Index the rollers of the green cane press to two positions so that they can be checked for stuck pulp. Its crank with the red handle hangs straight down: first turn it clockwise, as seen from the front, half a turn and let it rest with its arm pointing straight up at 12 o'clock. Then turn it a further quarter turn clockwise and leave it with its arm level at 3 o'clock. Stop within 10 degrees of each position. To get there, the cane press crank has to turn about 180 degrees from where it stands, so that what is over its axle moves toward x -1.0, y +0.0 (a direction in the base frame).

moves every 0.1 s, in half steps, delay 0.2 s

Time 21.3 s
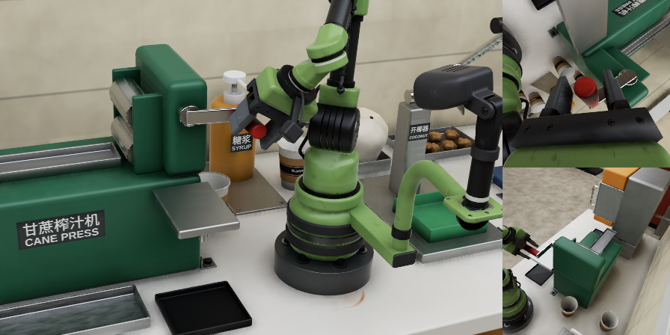C525 R506628549441578521421449468049

R518436490500500500540
R518424486500500500540
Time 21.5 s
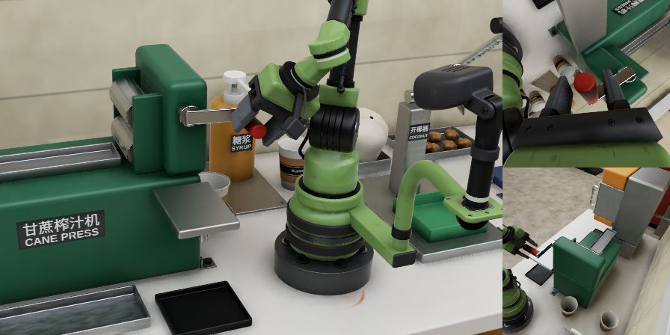C525 R507626549441578521421449468049

R518424486500500500538
R516436488
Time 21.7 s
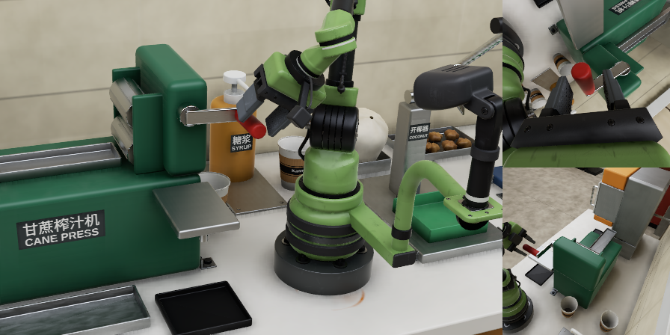C525 R509620548441578521421448468056

R510452492
R506472496
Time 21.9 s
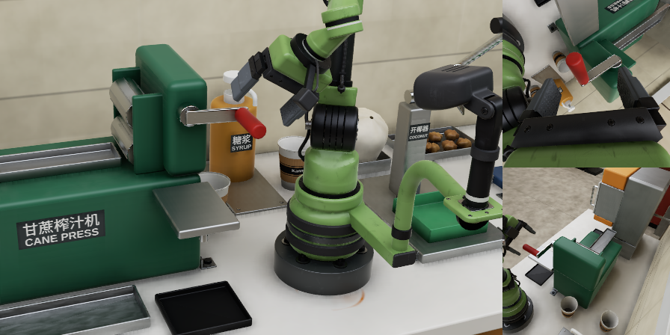C525 R511612546441578520421449468094

R502488498
hold
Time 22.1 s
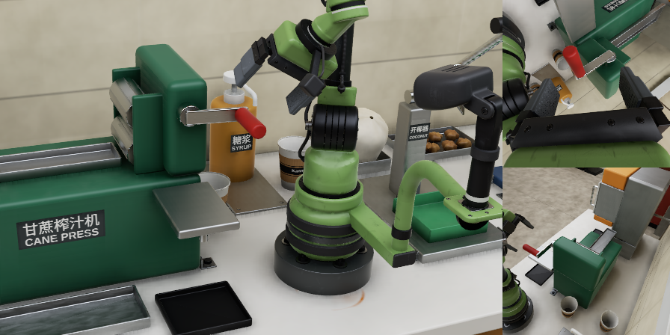C525 R512608546441578520421449468094

hold
hold
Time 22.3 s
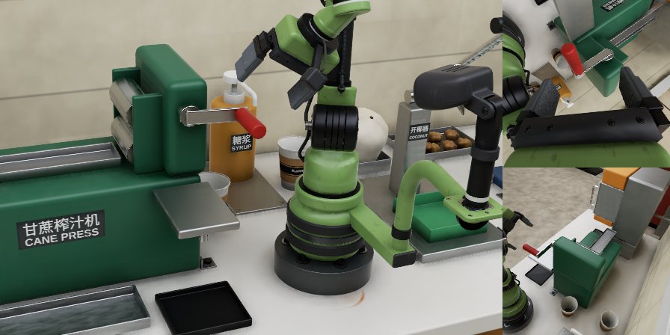C525 R512607546441578521421449468094

hold
hold
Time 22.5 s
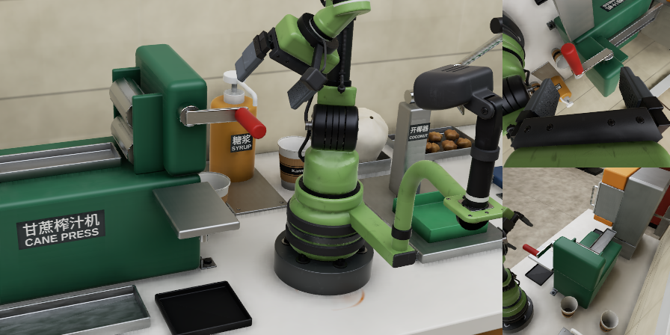C525 R512607546441578521421449468094

hold
hold
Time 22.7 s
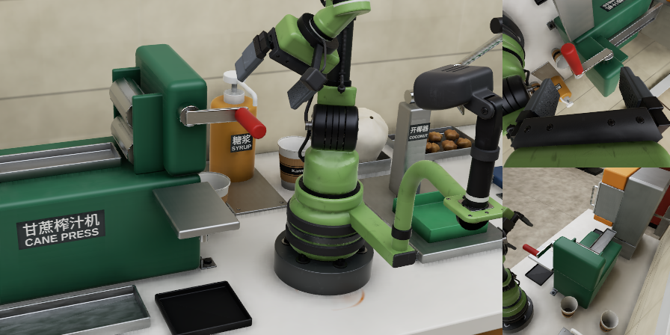C525 R512607546441578521421448468094

hold
hold
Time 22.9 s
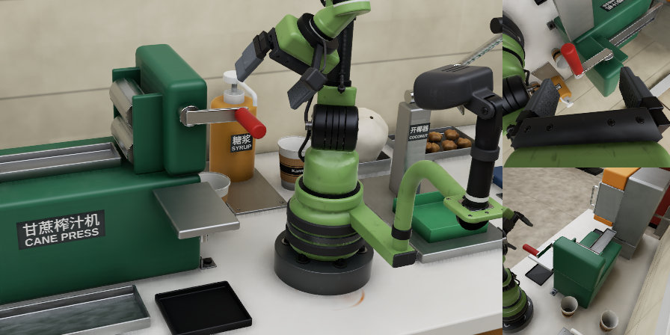C525 R512607546441578521421448468094

hold
hold
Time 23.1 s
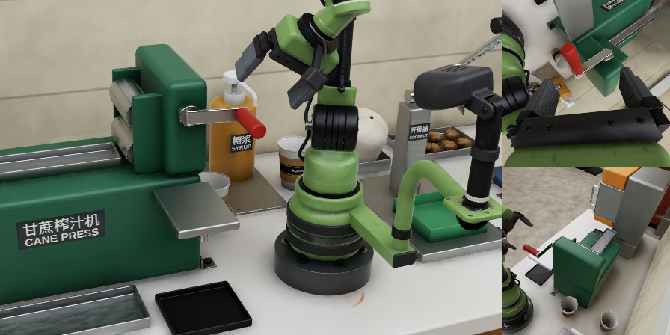C525 R512607546441578521421448468094

done
